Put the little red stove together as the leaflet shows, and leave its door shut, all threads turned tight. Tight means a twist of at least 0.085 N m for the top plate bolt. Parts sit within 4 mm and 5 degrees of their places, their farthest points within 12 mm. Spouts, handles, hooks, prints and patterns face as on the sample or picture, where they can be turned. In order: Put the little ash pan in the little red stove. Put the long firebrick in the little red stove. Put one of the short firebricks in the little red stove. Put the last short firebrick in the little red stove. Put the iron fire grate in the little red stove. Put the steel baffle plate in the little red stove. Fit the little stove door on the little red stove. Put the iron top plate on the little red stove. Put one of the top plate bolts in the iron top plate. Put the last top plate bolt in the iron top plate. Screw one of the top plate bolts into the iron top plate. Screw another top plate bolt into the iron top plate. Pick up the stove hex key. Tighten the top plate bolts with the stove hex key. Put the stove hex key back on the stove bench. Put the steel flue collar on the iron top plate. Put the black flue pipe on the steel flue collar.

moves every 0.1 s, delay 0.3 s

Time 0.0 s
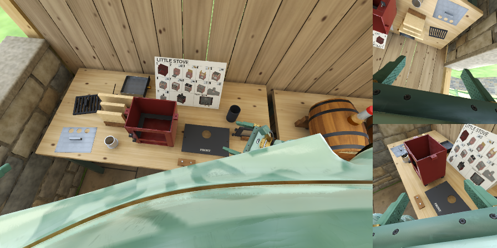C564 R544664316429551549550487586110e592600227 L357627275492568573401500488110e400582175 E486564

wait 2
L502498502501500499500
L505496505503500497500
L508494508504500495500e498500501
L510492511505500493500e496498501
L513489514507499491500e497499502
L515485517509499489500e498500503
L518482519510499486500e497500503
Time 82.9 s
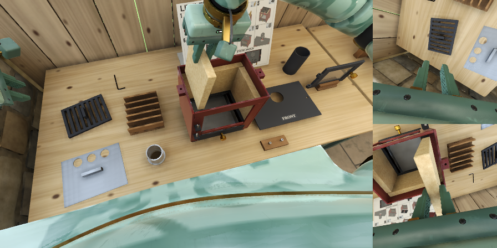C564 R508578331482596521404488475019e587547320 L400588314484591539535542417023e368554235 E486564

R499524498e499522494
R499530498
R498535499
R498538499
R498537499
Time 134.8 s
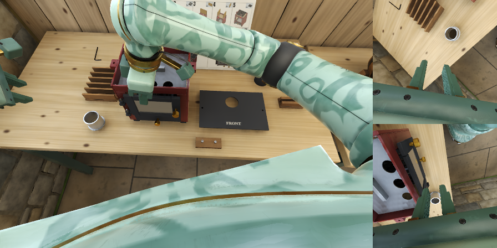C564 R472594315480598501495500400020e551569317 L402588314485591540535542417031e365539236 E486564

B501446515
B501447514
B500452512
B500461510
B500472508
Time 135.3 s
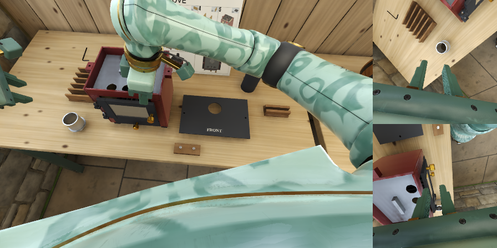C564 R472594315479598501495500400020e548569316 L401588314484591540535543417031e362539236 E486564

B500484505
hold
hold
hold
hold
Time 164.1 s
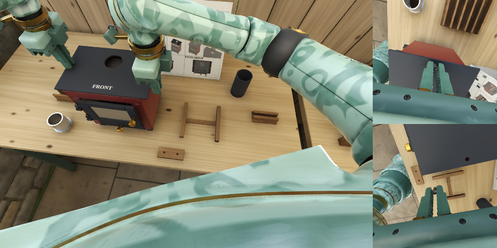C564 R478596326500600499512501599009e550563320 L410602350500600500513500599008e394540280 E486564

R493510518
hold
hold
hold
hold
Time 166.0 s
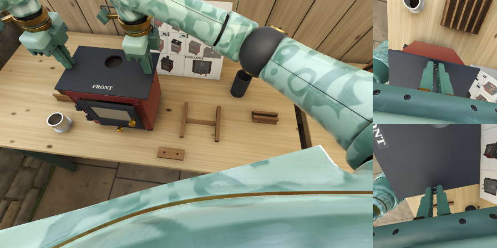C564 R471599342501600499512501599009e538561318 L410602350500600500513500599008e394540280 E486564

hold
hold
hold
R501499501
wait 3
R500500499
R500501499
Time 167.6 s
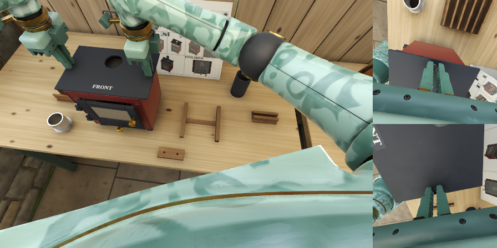C564 R471601342500600500512500599008e538563317 L410602350500600500513500599008e394540280 E486564

R501501500500552499500 L501499500500553500500
R501501500500552500500 L501499500500554500500
R501501499500553500500 L501499500500555500500
R501501499500553500500 L501499501500554500500
R500501499500552500500 L501499501500554500500
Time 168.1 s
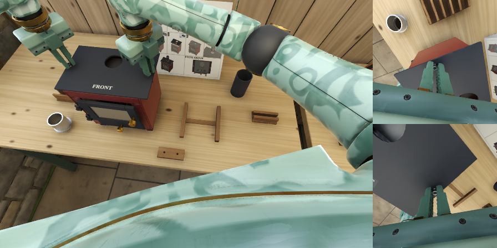C564 R471601342500600500573500568008e539560319 L410601350500600500575500566008e394543280 E486564

R500501499500552500500 L501499501500554500500
R500501499499553500500 L501499501500554500500
R500501499499552500500e501493502 L501499501500554500500
R500501499500552500500 L501499501500555500500
R500501499500552500500 L501499501500554500500
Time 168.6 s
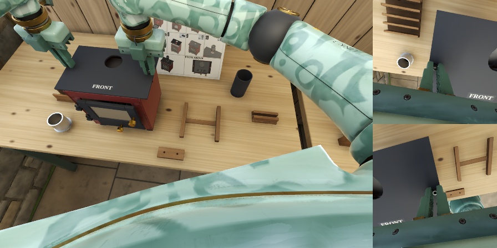C564 R472601342500600500597500477008e541555322 L410602350500600500596500471008e394547280 E486564

R499501499500552500500 L501499500500554500500
R499501499500552500500 L501499500500554500500
R499501499500553500500 L502499500499555500500
R499500500500552500500 L502499500499554500500
R499501500500552500500 L502499500500554499500
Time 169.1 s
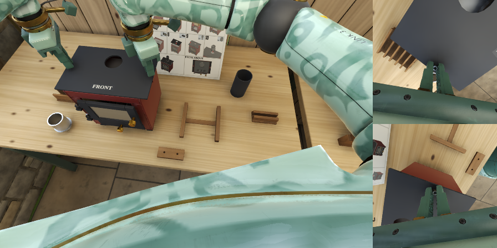C564 R472601342500600500537500407008e542550323 L410602350499600500527500404008e395550279 E486564

R499501500500552500500 L502499500500554499500
R499501500500553500500 L502499500499555499500
R500501501500552500500 L501499500499554500500e501501501
R500500501500552500500 L501499500500554500500
R500500501501553500500 L501499500500555500500
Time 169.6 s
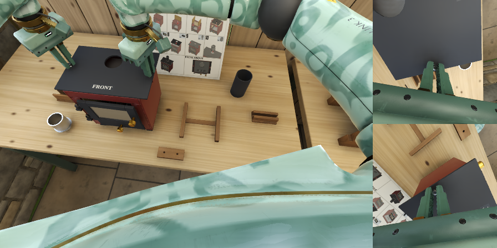C564 R472601342501600500444500417008e542543324 L410602350499600500433500426008e397554279 E486564

R500500501501552499500 L501499500499554500500
R500500501500552499500 L501499500499554500500
R501500501501552500500 L501499500500550500500
R501500501501552500500 L501499500500531500500
R501500501500549499500 L501499500500512500500
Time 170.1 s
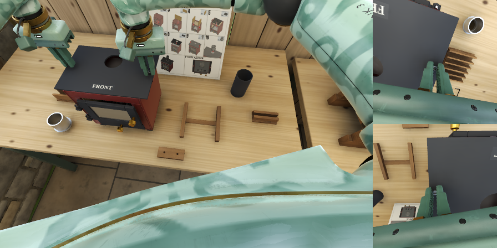C564 R472601342500600499400500500008e542537325 L410601350499600500401499517008e398555280 E486564

R501500501500530499500
R501500501501511499500
hold
hold
R502500500500499500510 L501499500500499499510
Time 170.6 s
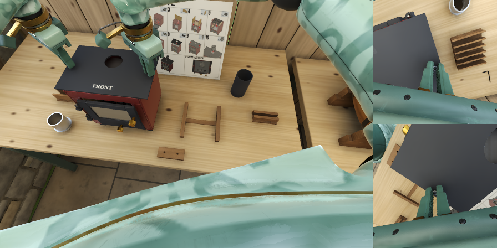C564 R471601342500600499434500575008e541531325 L411602350499600500421499561008e399557280 E486564

hold
R501500500 L501499500500500500500
hold
R499500499500496500500 L499499499500497500500
R500500499500478500500 L500499499500478500500
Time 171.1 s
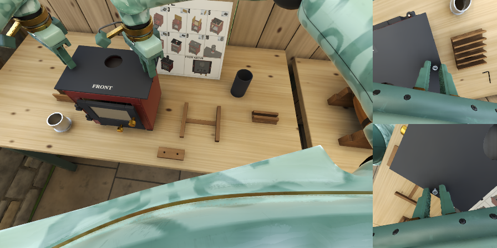C564 R472601342500600499435500576018e541531324 L411601350500600500420500561018e398556279 E486564

R500499500500459500500 L500500500500458500500
R500499500500450501500 L500500500500449500500
R500500499500448501500 L500499499500447500500
R500500499500448500500 L500499499500447500500
R500499500500447500500 L500499499501446500500
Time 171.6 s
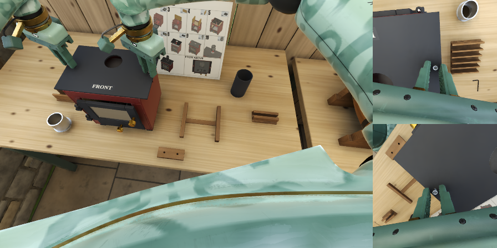C564 R471601342500600499415501552018e541533324 L411601350500600500406500533018e398556280 E486564

R500499500500447501500 L500499500501446501500
R501500499500448501500 L501500500500447500500
R501500499500449500500 L501500499500448500500
R500499500501448500500 L500499499500447500500
R500499500501447500500 L499499499500446500500
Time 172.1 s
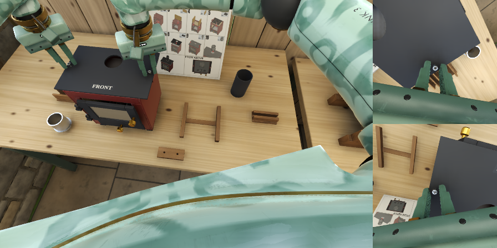C564 R471601342500600499409500458018e542540324 L411601350500600501421500439018e397553279 E486564

R500500499500448500500 L500499499500446500500
R500500499500448500500 L501500499500447500500
R500500500500448500500 L500499500500448500500
R500499500500448500500 L500499500501447500500
R500500499500448500500e498514496 L500499499500447500500
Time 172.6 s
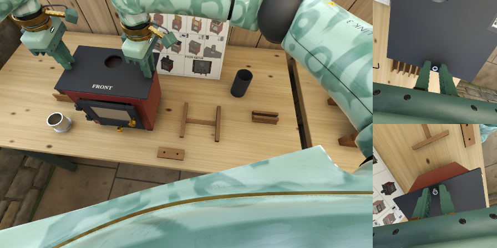C564 R472601342500600500482500402018e542546324 L411601350500600500507500400018e396550279 E486564

R500499499500448500500 L501499499500447500500
R500500499500447500500 L501499500500447500500
R500500500500448501500 L500500500501447500500
R500499500500448501500 L500500499501447500500
R500499499500449500500 L500499499500447500500
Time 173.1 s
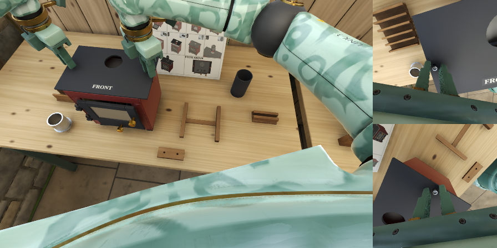C564 R472601342501600500571499430018e541552322 L411601350500600500587500451018e395547280 E486564

R500499499500448500500 L500499499500447500500
R500500500500448500500 L500499500500447500500
R500500500500448500500 L500500499500447500500
R500500499500448500500 L500499499501447500500e498490501
R500499500500447501500 L500499499501447500500
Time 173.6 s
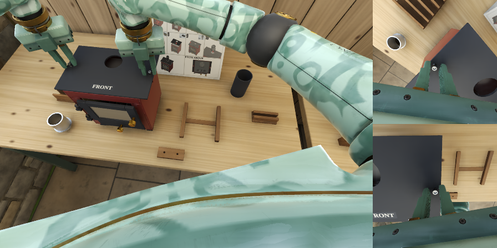C564 R472601342500600499598500519018e540557320 L411601350499600500589501545018e394544280 E486564

R500499500500448501500e497512494 L501499499501447500500
R501500499501452500500 L501499500500451500500
R500500499501470500500 L500499500500469500500
R500499500500489500500
L500500499
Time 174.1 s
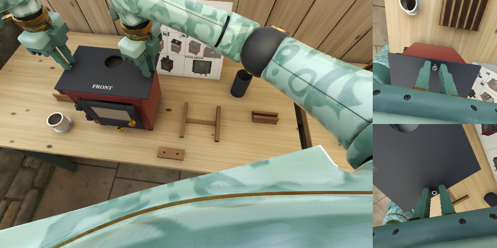C564 R471601342500600499539501592018e538562318 L411601350499600500511500599018e394540280 E486564

hold
R500500499500500500482 L500500499500500500482
hold
hold
hold
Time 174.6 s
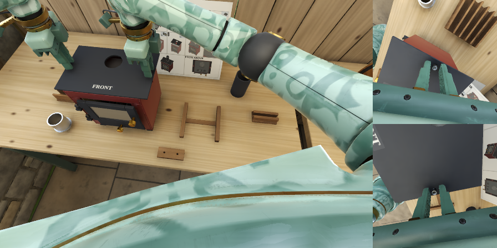C564 R471601342500600500513500599018e538564317 L411601350499600500484500599018e394539280 E486564

R501500501500504500500 L500499500500504500500
R501500500500522500500 L500499500500522500500
R501500500501542500500 L500499500500542500500
R501500500500550500500 L500499500500551500500
R501500500500552499500 L500499500500553500500
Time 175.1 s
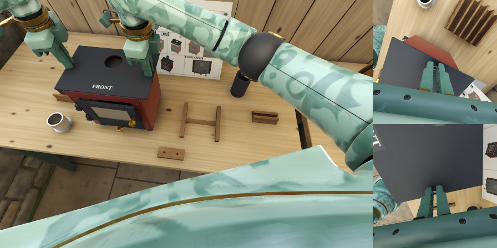C564 R471601342500600499519501598008e538563317 L411602350499600500490500599008e394539280 E486564

R501500500500552499500e502493503 L500499500500552500500
R501500500500552500500 L500499500499553500500
R501500499500552500500 L500499500499553500500
R500500499500553500500 L501499501500553500500
R500500499500552499500 L501499501500553500500
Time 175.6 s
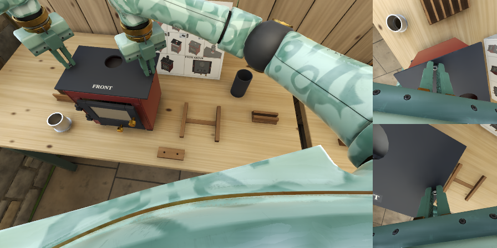C564 R472601342500600500590500543008e540559320 L411602350500600500575500567008e394543280 E486564

R500500499500552500500 L501499501500553500500
R500500499500552500500 L501499501500554500500
R500500499500552500500 L501499501500554500500
R500500499500552500500 L501499501500553500500
R500500499500552500500 L501499501500553499500
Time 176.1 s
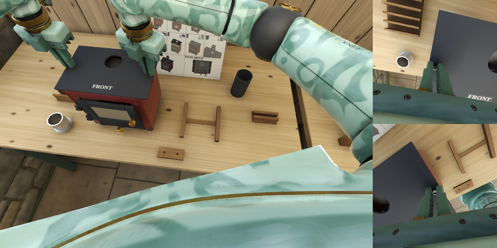C564 R472601342500600500586500450008e541554322 L410602350499600500597500474008e394546280 E486564

R499500499500552500500e500493501 L502499501500553499500
R499500500500552500500 L502499501500553500500
R499500500500552500500 L502499501500553500500
R499501500500553500500 L502499500500554500500
R499501500500552500500 L502499500500554499500e500502500
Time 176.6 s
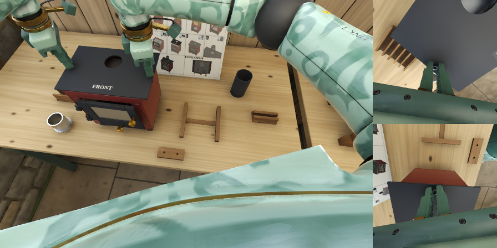C564 R472601342501600500508500400008e542548323 L410602350500600500532500405008e395550280 E486564

R500501500500552500500 L502499500500554499500
R500501500500552500500 L502499500500553499500
R500501501501553500500 L502499500499554500500
R500501501501552500500 L502499500499553500500
R500501501501552500500 L501499500500553500500
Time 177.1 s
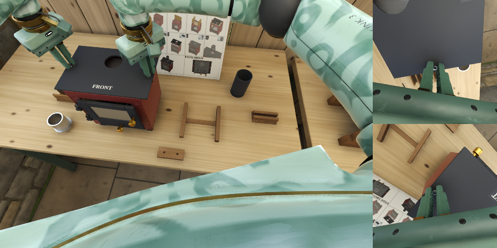C564 R472601342501600499422500438008e542543324 L410602350499600500437500422008e396552279 E486564

R500501501500552499500 L501499500500553499500
R501501501500552499500 L501499500499554500500
R501501501501552499500 L501499500499553500500
R501501501501548499500 L501499500500549500500
R501501500501530500500 L501499500500531500500
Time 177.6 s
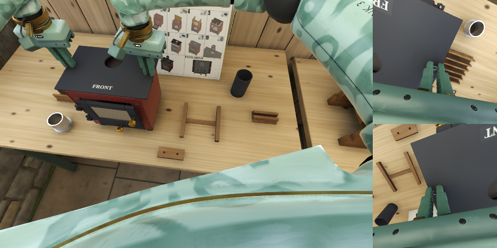C564 R471601342500600499405501530008e542536325 L410602351500600500401500510008e398555280 E486564

R501501500501511500500 L501499500500511500500
hold
hold
R501501500500499499510 L500499500500500500510
hold
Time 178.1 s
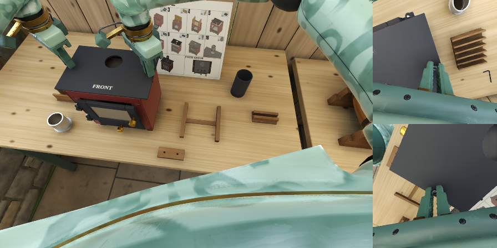C564 R471601342500600500436500577008e541531325 L411602350499600500422499562008e399557280 E486564

R501500500
hold
R500499500500496500500 L501500499500496500500
R500499500500478501500 L501500499500478500500
R500500499500459501500 L500499499500459500500
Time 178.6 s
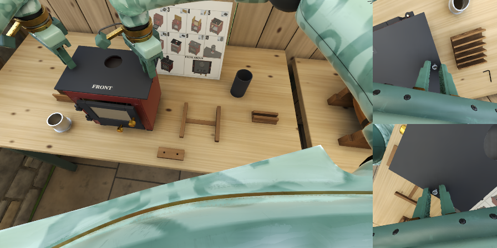C564 R471601342501600500435501576018e541532324 L410602350499600500422500562018e399557280 E486564

R501500499500449500500 L500499499500449500500
R500500499500447500500 L500499500501447500500
R500499500500448500500 L499500500501447500500
R500499500500448500500 L500500499500447500500
R500500500500447501500 L500500499500447500500
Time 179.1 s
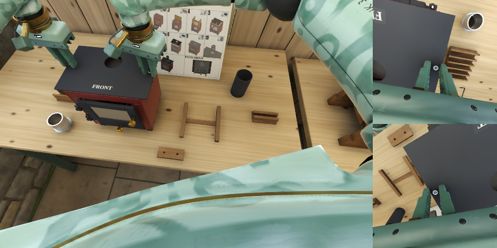C564 R472601342500600500403500525018e542535325 L411602350500600500400500507018e398556280 E486564

R500500500500447501500 L501499500500447500500
R501499499500448500500 L501499500500447500500
R500499499500448500500 L500499499500447500500
R500500500500448500500 L500499499501448500500
R500500500500447500500 L500499499501447500500
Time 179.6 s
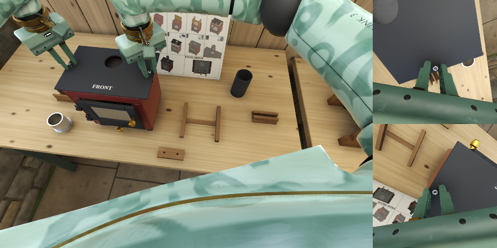C564 R471601342500600500425500434018e542542324 L411602351500600500440500420018e397553280 E486564

R500499499500447500500 L500499499500447500500
R500500499500447500500 L500500499500447500500
R500500499500448501500 L500500500500447500500
R500499500500448501500 L500499500500447500500
R500499500500447500500 L501499499500448500500e498491501
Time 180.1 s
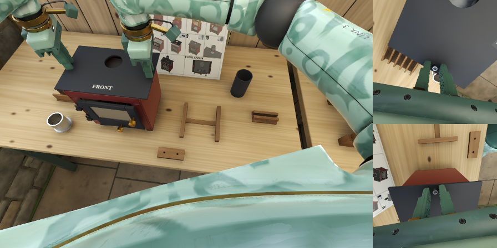C564 R472601342501600500513500401018e542547323 L410602350500600500533500406018e395550279 E486564

R500500499500447500500 L501499499500448500500
R500500499500448500500 L500499500501447500500
R500499500501447501500e498513496 L500500500501446500500
R500500500501448501500 L500500499500447499500
R501500499500447500500 L500499499500447499500
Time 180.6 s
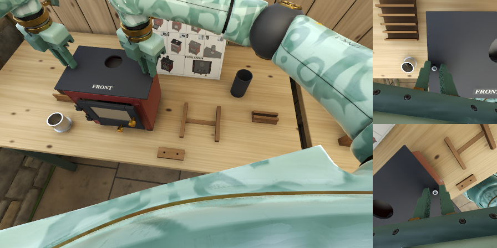C564 R472601342500600499590499456018e541553322 L411602350499600500597501475018e395547280 E486564

R501499500500447500500 L500499499500448500500
R500499500500447500500 L500499499500447500500
R500500499500448500500 L500499499500447500500
R500500499500447500500 L500499500500447500500
R500500500500447500500e495512494 L501500500500447500500
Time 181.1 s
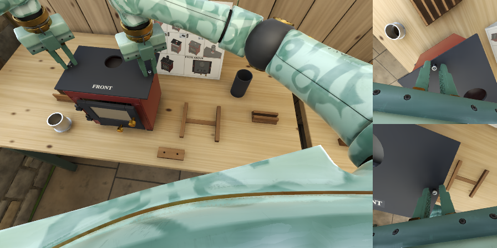C564 R472601342500600500587500550018e540559320 L411602350500600500575500567018e394543280 E486564

R500499500500451500500 L501499500500451500500
R500500499500469500500 L500499499501469500500
L500499499500489500500
L500499499500498500500
hold
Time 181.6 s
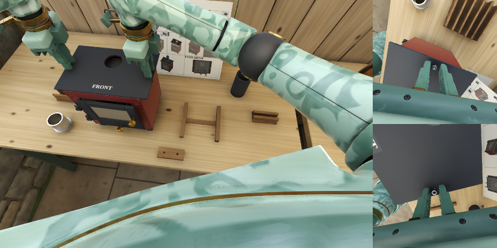C564 R472601342501600499513500599018e538563317 L411601350500600500491500600018e394540280 E486564

L500500500
R500499500500500500482 L500500500500500500481
hold
hold
hold
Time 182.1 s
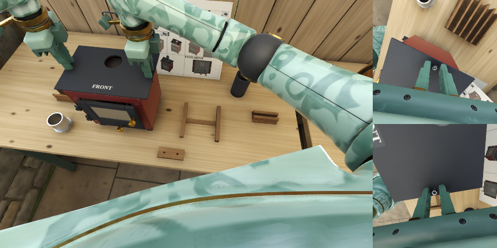C564 R472601342501600500509500600018e538564317 L410602350500600500487500599018e394540280 E486564

R501499501501504500500 L500499500500504500500
R501499500501522500500 L500499500500522500500
R501499500500541500500 L500499500500542500500
R501499500500551500500 L500499500500551500500
R501499500500554500500 L500499500500553500500
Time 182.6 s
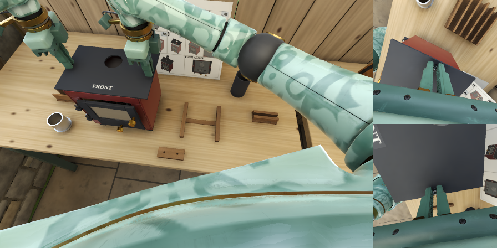C564 R472601342500600500515500599009e538564317 L411602350500600500493500600009e394540280 E486564

R501499500500554500500e503492503 L500499500500554500500e500503500
R500499500500553500500 L501499500500554500500
R500499500500552500500 L501499500500553500500
R500500500500553499500 L501499501500553500500
R500500500500553499500 L501499501500553500500
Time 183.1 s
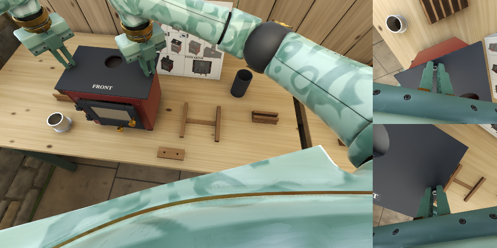C564 R472601342500600500589500546008e540560320 L410602350500600500576500564009e394543280 E486564

R500500499500552500500 L501499501500553500500
R500500499501552500500 L501499501500553500500
R500500499500553500500 L501499501500553500500
R500500499500553500500 L501499501500553500500
R500500499500553500500e500493502 L501499501500553500500
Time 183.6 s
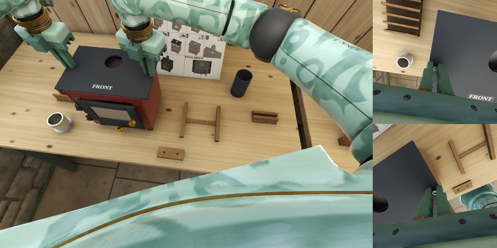C564 R472601342500600500588500453008e541554322 L410602350500600500596500472009e394546280 E486564

R500500500500552500500 L501499501500552500500
R500500500500553500500 L501499500500553500500
R500500500500553500500 L501499500500553499500
R500500500500553500500 L502499500499553499500
R500500500500553500500 L502499500500553500500
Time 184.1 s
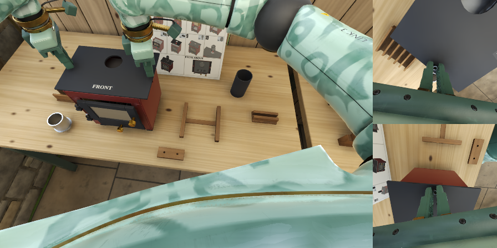C564 R472602342500600500509500400008e542549323 L410602350499600500531500405009e395550280 E486564

R500500500500553500500 L502499500500553500500
R500500500500553500500 L501499500500554500500
R500500500500552500500 L501499500500553500500
R500500500500553500500 L501499500499553500500
R500500500500553500500 L501499500499553500500
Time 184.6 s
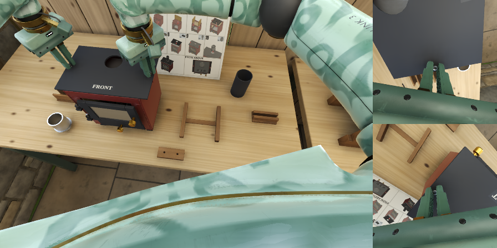C564 R472602342500600500422500437008e543543324 L410602350499600500438500422009e397553279 E486564

R500500500500553499500 L501499500500553500500
R501500500500553499500 L501499500500552500500
R501500500500552500500 L501499500500552500500
R501500500500549500500 L501499500500549500500
R501500500500531499500 L501499500500531500500
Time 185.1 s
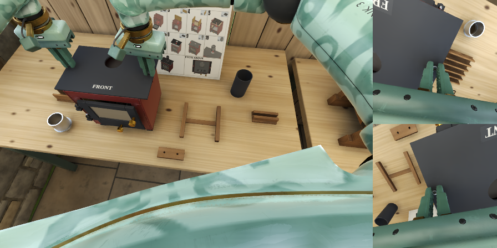C564 R471602342500600500405501530008e542536325 L410602350499600500400499508009e398556279 E486564

R501500500500512499500 L501499500500512500500
hold
hold
R501500500500499500510 L501499500500500500510
hold
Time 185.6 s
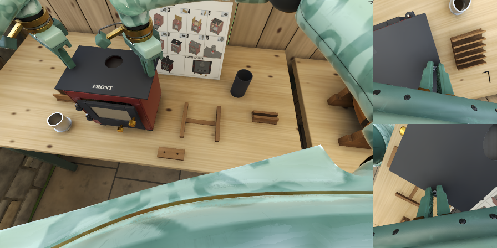C564 R471602342500600499436501577008e541532324 L411602350500600500421499561009e399558280 E486564

hold
hold
R500499499501497500500 L499500499500496500500
R500499499501479500500 L500500499500478500500
R500499500500459500500 L500499499500458500500
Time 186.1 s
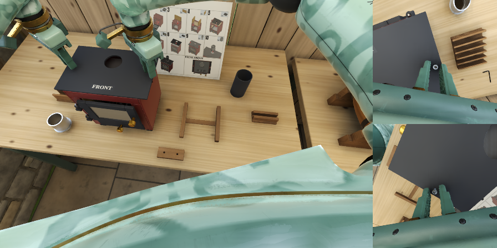C564 R472602342500600499436501577018e541532324 L411602350500600500421499561019e399558279 E486564

R500500500500449500500 L500499500500449500500
R500500500500448500500 L500500500500448500500e496492500
R500500499500447500500 L500499499500447500500
R500499499500448500500 L500499499501447500500
R500499499500448500500 L501499499501447500500
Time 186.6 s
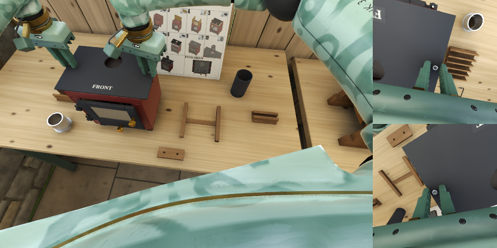C564 R471602342500600500404500527018e542535324 L411602351500600500400500505019e398556280 E486564

R501499500499448500500 L500499500500447500500
R501500500499447500500 L500499500500447500500
R500500500500447501500 L501500500500447500500
R500500499500448501500 L500500499500447500500
R500500499500448500500 L500499499501448500500
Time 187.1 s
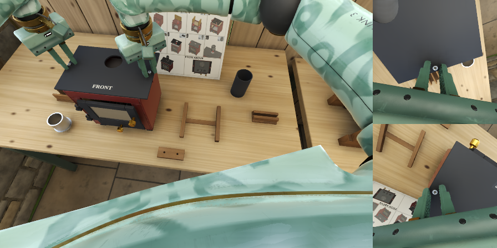C564 R472601342501600499424500435018e542541324 L410602351500600500441500419019e397553280 E486564

R500500500501447500500 L500499499501447500500
R500499500500447500500 L500499499500447500500
R500499499500447500500 L500499499500447500500
R500499499500448500500 L501500500500448500500
R500500499500447501500 L501500500500447500500
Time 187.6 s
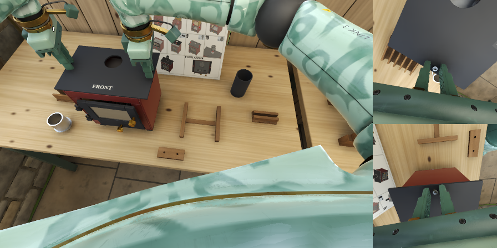C564 R472601342500600500511500401018e542548323 L411602350500600500534501406019e395550279 E486564

R500500500500448501500e498514496 L500499499500447500500
R500500500500448500500 L500499499501447500500
R500499500501448500500 L500499499501447500500
R500499499501448500500 L500499500500448500500
R500500499500447500500 L500499500500447499500
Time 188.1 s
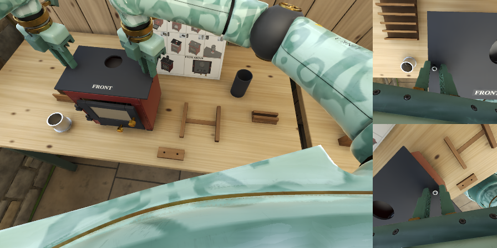C564 R471602342500600499589500454018e541554322 L410602350499600500597501476019e395547280 E486564

R500500500500447500500 L501500499500447500500
R500499500500448500500 L500499499500448500500
R500499499500448500500 L500499499501447500500
R501500499500447500500 L500499499501447500500
R501500499500448500500e496512494 L500500500500448500500
